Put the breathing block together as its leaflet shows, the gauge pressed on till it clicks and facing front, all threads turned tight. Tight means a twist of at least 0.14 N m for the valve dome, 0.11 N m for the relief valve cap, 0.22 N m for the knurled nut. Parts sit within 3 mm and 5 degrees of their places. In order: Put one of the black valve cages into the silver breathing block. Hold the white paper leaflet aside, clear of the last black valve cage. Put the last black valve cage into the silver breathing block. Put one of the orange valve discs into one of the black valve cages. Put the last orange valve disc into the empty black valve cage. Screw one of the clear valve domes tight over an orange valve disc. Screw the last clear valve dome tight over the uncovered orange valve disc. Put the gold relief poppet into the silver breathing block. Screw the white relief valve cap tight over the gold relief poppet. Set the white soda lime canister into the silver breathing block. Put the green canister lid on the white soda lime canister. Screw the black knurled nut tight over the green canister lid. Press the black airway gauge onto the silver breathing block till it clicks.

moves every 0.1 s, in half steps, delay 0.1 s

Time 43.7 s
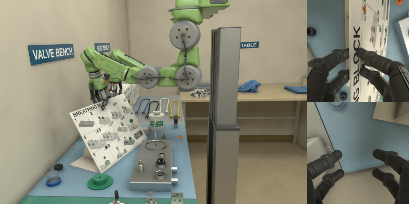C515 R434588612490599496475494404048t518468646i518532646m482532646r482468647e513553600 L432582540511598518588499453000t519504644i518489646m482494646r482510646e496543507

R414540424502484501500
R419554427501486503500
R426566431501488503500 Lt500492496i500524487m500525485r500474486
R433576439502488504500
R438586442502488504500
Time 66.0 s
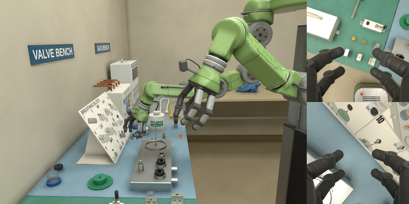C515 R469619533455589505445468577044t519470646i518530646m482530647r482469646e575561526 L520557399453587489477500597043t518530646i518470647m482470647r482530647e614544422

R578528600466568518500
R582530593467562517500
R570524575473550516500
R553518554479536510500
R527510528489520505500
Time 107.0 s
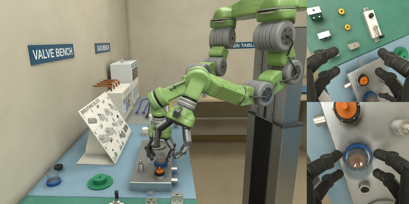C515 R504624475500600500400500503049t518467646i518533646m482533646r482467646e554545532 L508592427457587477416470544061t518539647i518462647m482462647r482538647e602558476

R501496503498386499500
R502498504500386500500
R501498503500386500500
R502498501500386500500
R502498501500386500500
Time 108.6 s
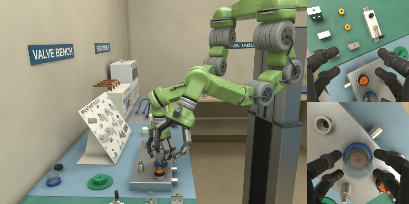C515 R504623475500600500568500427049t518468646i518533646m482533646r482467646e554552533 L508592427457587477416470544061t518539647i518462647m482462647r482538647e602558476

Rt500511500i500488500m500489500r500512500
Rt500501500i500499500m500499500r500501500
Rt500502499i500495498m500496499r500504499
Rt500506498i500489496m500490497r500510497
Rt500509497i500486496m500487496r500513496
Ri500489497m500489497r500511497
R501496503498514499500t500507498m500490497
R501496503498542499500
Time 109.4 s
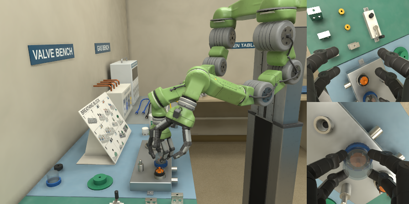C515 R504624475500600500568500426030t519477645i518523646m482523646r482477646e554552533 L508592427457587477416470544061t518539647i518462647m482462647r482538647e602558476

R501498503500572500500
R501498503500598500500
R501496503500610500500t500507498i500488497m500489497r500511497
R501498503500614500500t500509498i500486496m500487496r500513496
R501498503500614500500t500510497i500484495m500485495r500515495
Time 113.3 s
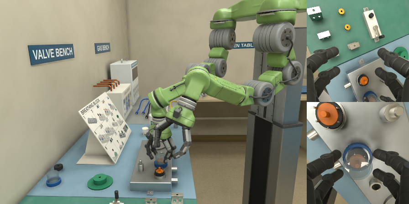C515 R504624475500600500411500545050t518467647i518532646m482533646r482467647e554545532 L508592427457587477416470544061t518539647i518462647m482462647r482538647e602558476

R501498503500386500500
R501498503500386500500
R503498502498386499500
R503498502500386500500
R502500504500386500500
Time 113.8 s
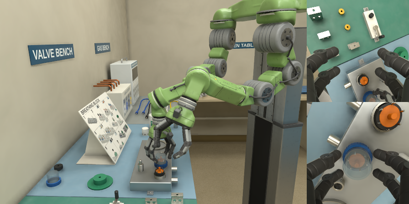C515 R504624475500600500418500442050t518467647i518532646m482533646r482467647e554549533 L508592427457587477416470544061t518539647i518462647m482462647r482538647e602558476

R501498503500386500500
R501498503500386500500
R502498501500384500500
R502498504500386500500
R502498504500386500500
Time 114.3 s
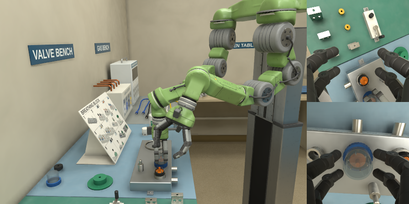C515 R504624475500600500513500401050t518467647i518532646m482533646r482467647e554552533 L508592427457587477416470544061t518539647i518462647m482462647r482538647e602558476

R502498501500412500500
R502498501500458500500
hold
hold
R502498504500500500500
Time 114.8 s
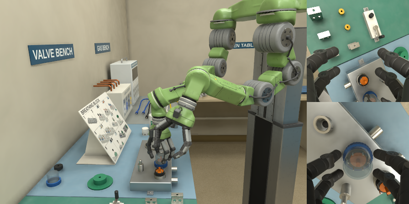C515 R504624475500600500568500427050t518467647i518532646m482533646r482467647e554553533 L508592427457587477416470544061t518539647i518462647m482462647r482538647e602558476

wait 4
R502498504
hold
hold
R501496503
hold
Rt500503500i500498501m500498501r500503500
Rt500509500i500492501m500492501r500509500
Rt500513499i500488500m500488500r500513499
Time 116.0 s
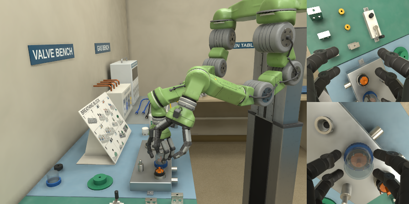C515 R504624475500600500568500427049t518467647i518532646m482533646r482467647e554553533 L508592427457587477416470544061t518539647i518462647m482462647r482538647e602558476

Rt500508500i500489500m500488500r500511500
Rt500504499i500494498m500494498r500506498
Rt500508497i500487495m500486495r500512496
Rt500515494i500479491m500478491r500521491
Ri500478492m500478492r500521492
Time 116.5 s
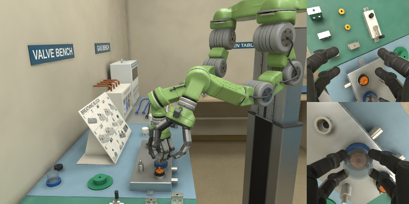C515 R504624475500600500568500427030t519477646i518524646m482525647r482477646e554553533 L508592427457587477416470544061t518539647i518462647m482462647r482538647e602558476

R502496504499504502500i500479492
R502496504499526502500
R502496504500550500500
R502496504500574500500
R501496503500592500500
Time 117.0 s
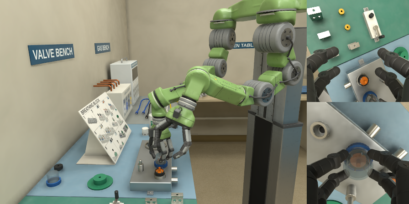C515 R504624475500600500553500415028t519479646i518522646m482524646r482478646e555553533 L508592427457587477416470544061t518539647i518462647m482462647r482538647e602558476

R501496503500600500500
R502496504500602500500
R499496504499600502500
R499496504499600502500
R499496504500600500500
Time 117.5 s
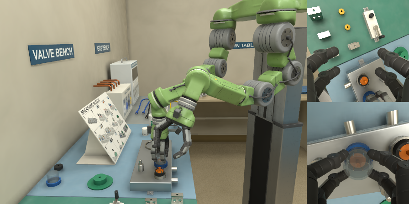C515 R504624475500600500465500406028t519479646i518522646m482523646r482478646e554550533 L508592427457587477416470544061t518539647i518462647m482462647r482538647e602558476

R499496504500600500500e495492497
R499496504500600500500e500504500
R501496506500600500500
R501496506500600500500e498496499 Le497498498
R501496506500600500500
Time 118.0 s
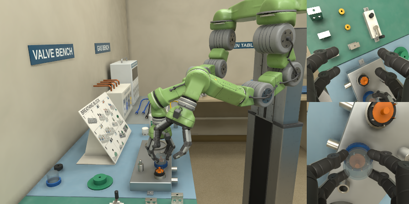C515 R504624475500600500403500474028t519478646i518522646m482523646r482478646e554548533 L508593427457587477416470545061t518539647i518462647m482462647r482538647e601559476

R501496506500600500500
R501496506502598501500
R501496506502580501500
R501496506500562500500
R501496506500552500500
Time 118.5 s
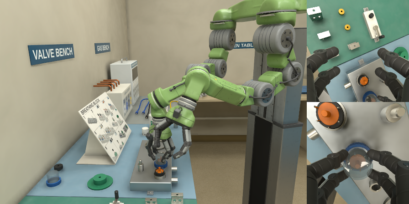C515 R504624475500600500419500558028t519478646i518522646m482523646r482478646e553545532 L508592427457587477416470544061t518539647i518462647m482462647r482538647e602559476

R501496506500548500500
R501496506499530502500i501481493m501481493r501520492
hold
R501496506500506500500
hold
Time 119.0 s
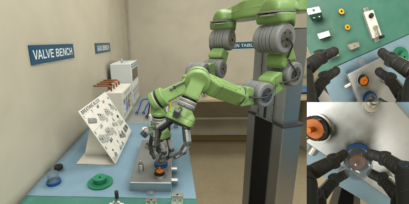C515 R504624475500600499440500580027t519478646i518521646m482522646r482478646e554544532 L508592427457587477416470544061t518539647i518462647m482462647r482538647e602559476

hold
Rt499510496i501486495m501486495r501515494
R502494504t500504499i500495499m500495499r500505499e498504499
Rt500499500i500501500m500501500r500499500e500504500
Rt500499500m500501500r500499500
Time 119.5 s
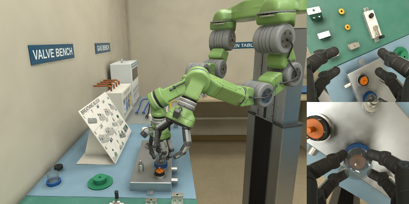C515 R504624475500600500440500580028t519477646i518522646m482523646r482477646e553544532 L508593427457587477416470545061t518539647i518462647m482462647r482538647e602559476

R502496504t500499500i500502500m500502500r500499500
Rt500499500i500502500m500502500r500499500
Rt500496500i500506500m500506500r500495500
Rt500488500i500513500m500511501r500488500
Rt499488500r500486500
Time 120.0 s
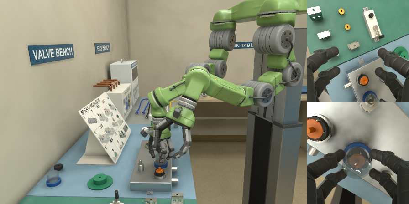C515 R504624475500600500442500582040t519472646i518528646m482528646r482472646e553544532 L508592427457587477416470545061t518539647i518462647m482462647r482538647e601559476

Rt499493500i500507500m500507500r500492500
Rr500498500
hold
R502494504m500501500 L502488504
R502482504e500502500 L502466504
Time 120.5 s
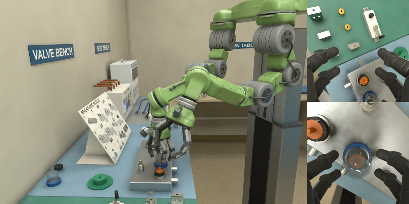C515 R504624475500600500443500582058t518463646i518537646m482536646r482463647e553544532 L508592427457587477416470544061t518539647i518462647m482462647r482538647e601559476

R500466507499500502500e504506508 L502458501
R497446519497502505500e513514521 L502472501
R492430538496502509500e521518538
R486418558493504514500
R480410573491506518500
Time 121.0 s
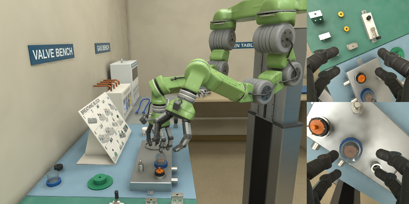C515 R502610480495600497443500582058t518463646i518537646m482537647r482463647e557547538 L508586427457587477416470544061t518539647i518462647m482462647r482538647e600556475

R479408579491506518500
R477408578491506518500
R476408575491506518500e523500549
R476408575491506518500
R475408577491506518500
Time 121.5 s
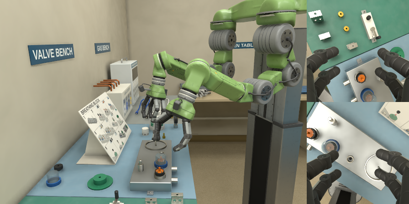C515 R495585501477596487448499586058t518463646i518537646m482537647r482463647e566548555 L508586427457587477416470545061t518539647i518462647m482462647r482538647e600556475

R477406578489504519500
R478408577489504519500e510492521 Le492520497
R478414572489506517500
R483432558491504513500
R488454540496504509500
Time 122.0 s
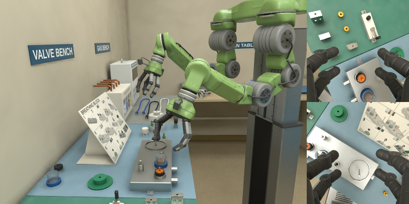C515 R488561520460589478453500588058t518463646i518537646m482537647r482463647e569547565 L508586427457587477416470545061t518539647i518462647m482462647r482538647e599559475

R497480519499502504500
R501494506
R502498501500500500500
hold
Re481532489
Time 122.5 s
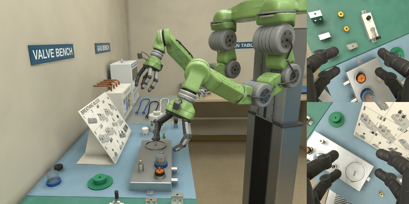C515 R486557524457588477453500588058t518463646i518537646m482537647r482463647e569547567 L508586427457587477416470544061t518539647i518462647m482462647r482538647e599559475

Re481532489
L502498504
Re487524491
Re487524491 L502498504
hold
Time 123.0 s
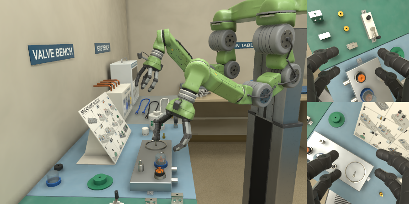C515 R486557524457587477453500588058t518463646i518537646m482537647r482463647e568549566 L508586427457587477416470545061t518539647i518462647m482462647r482538647e599559475

hold
hold
R503500502 B503501497
B510502491
B519504483
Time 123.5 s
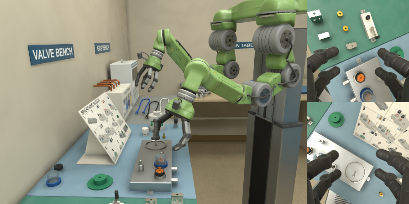C515 R486557524457587478454500589058t518463646i518537646m482537647r482463647e567550565 L507586428456587477416470545061t518539647i518462647m482462647r482538647e599559475

B527505476
B535507470
B541508465
B546509460
B550509455
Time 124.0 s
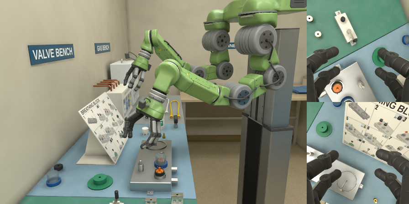C515 R468557532455588483464500593058t518463646i518537646m482537647r482463647e555550565 L479586434454587482421470554061t518539647i518462647m482462647r482538647e578559471

B553509453
B554509453
B554509453
B552509453
B550509456
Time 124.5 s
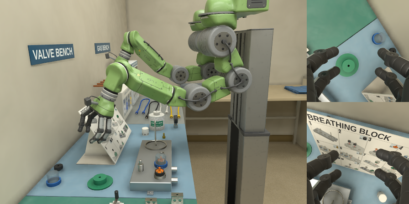C515 R442557551453588491481500598058t518463646i518537646m482537647r482463647e533550567 L435586452452587491432470567061t518539647i518462647m482462647r482538647e540559471

B546509460
B540508464
B533506470
B527505476
B519504483
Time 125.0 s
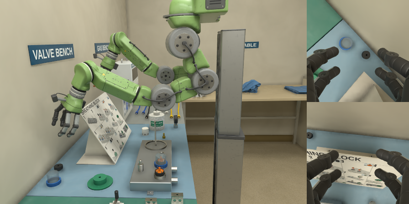C515 R424557567452588497495500600058t518463646i518537646m482537647r482463647e517550571 L404586471452587497442470576061t518539647i518462647m482462647r482538647e509559475

B510502491
hold
hold
hold
hold
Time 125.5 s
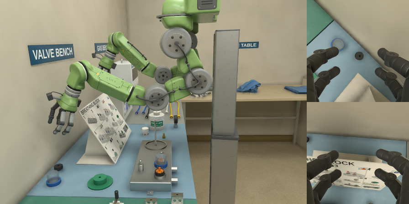C515 R422557571452587499497500600058t518463646i518537646m482537647r482463647e513550573 L400586475451587499444470577061t518539647i518462647m482462647r482538647e502559477

hold
hold
hold
hold
hold
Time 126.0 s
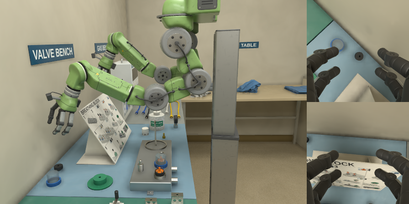C515 R421557571452588499497500600058t518463646i518537646m482537647r482463647e512550573 L399586475451587499444470577061t518539647i518462647m482462647r482538647e502559477

L508496496489518498500
L507498490478540493500e487504498
Re496500499 L507500486471558490500e479504496
L508502481466572487500
L509500479461580486500
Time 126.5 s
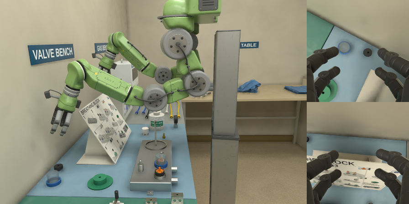C515 R422557571452588499497500600058t518463646i518537646m482537647r482463647e512550573 L401586472457590499480491598061t518539647i518462647m482462647r482538647e499559476

L511500481463584487500
R504498501 L511504481467584485500
L509508482468584486500
L506508484470584487500
L503512485473584487500
